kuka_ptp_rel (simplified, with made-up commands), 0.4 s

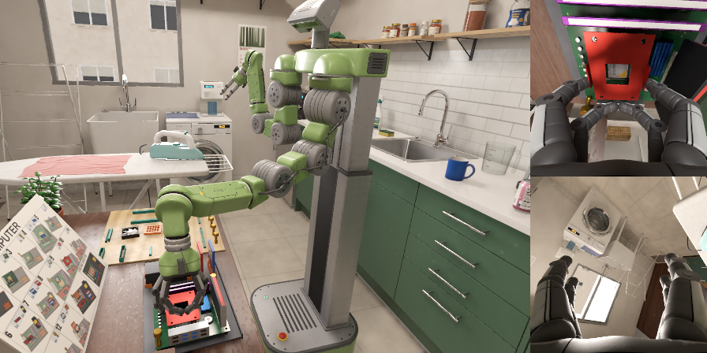R joints 72 -7 90 83 117 152 -3, 222 -632 1237, 24 -75 -62, 74 56 -39, 126, tips 18 -74 147, 18 74 147, -18 74 147, -18 -74 147. L joints 25 20 46 31 24 -112 15, 559 486 819, -2 24 -97, -100 -8 0, 74, tips 19 43 147, 18 -47 147, -18 -7 140, -18 8 140. Torso joints 671. Base. Camera 565 1117 1381, -28 -90 -34, -96 28 4

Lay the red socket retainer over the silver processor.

L: PTP_REL {A1 0.06, A2 -0.06, A3 -0.71, A4 0.12, A5 -0.56, A6 1.21, A7 -0.48}
L: GRIP(59.0)
